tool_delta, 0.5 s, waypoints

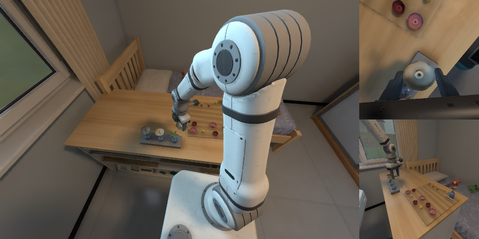R 8 587 413, 1 100 1, 51 0 -86, 57. Base. Camera 757, 0 79 61, 100 0 0

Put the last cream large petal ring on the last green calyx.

R483501501500499500491 B500500500
